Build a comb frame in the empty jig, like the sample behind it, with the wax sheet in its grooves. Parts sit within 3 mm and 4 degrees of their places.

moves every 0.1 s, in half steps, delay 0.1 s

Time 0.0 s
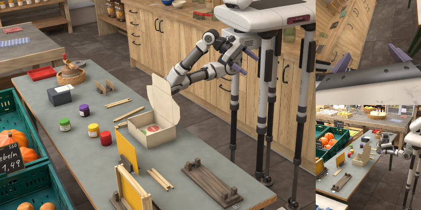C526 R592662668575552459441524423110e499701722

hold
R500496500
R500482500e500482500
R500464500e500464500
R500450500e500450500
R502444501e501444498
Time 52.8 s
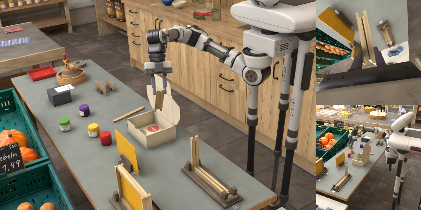C526 R485665615500591458599506514032e527636717

B495533499
B496529499
B497525499
B497520499
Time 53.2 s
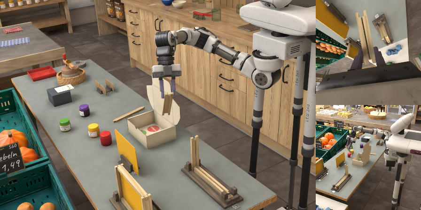C526 R494665604500591458599506514032e536636707

B498516500
B498511500
B499506500
hold
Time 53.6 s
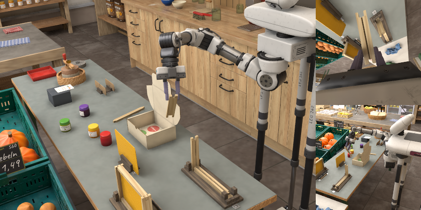C526 R498665599500591458599506514032e540636701

R499500502
hold
hold
hold
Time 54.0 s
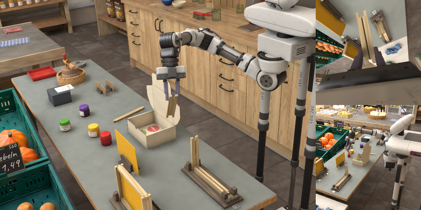C526 R498665600500591458599506514032e540636701

R521492472
R543484440497498501500
R564478412493494501500
R575476402488492502500
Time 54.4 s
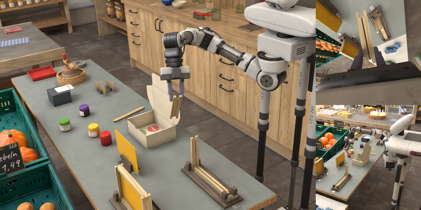C526 R503663592500590457599507515032e539634698

R583476399484488502500
R586480398480486502500e481498459
R587484398478484499500e476510459
R587488398475484498500e472516453
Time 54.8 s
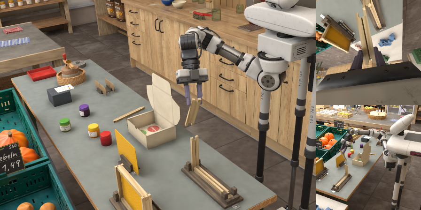C526 R520659572503585447597510522032e537631690

R586498398473482493500
R581514398472480490500
R568546407473478486500
R553578423475478483500
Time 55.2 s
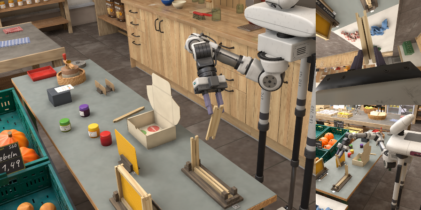C526 R537659552515574434594510532032e531635680

R532606446478478480500
R513620471482480481500e466636488
R498626490487484484500e478636499
R490622502488488486500
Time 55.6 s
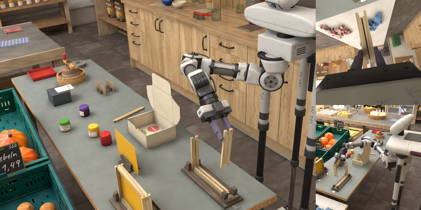C526 R543677542532562428590505544032e523656674

R491600505493492491500
R494574504496494494500
R497540503
hold
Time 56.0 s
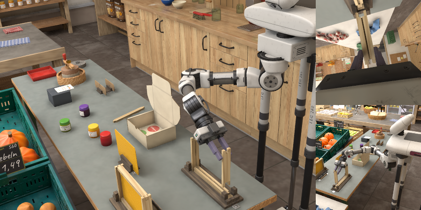C526 R542699542541555428587500550032e522676675

hold
hold
R500500500
R501504498
R504510495499500497500
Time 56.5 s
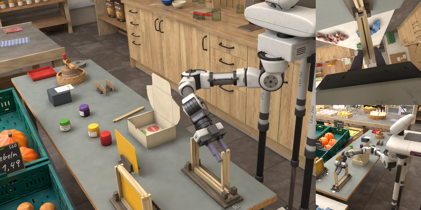C526 R541699543541555428587500550032e522677675

R506516492
R506518492
R503518493
R502516496
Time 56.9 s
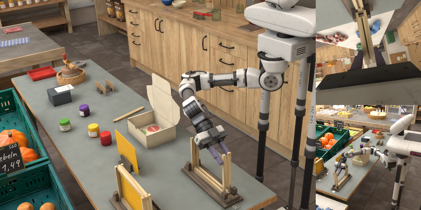C526 R542702542542554427587500550032e522679674

R501514498
R500512500
R499510502
R499508502502500501500
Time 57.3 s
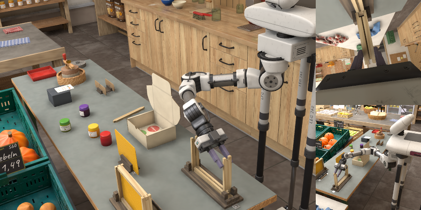C526 R542705541542555428587500550032e522680674

R500508500
R500510500
R501514498
R501516498
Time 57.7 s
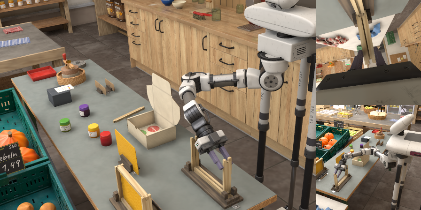C526 R542707541542555428587499550032e522680674

R501512498
R501506498
hold
hold
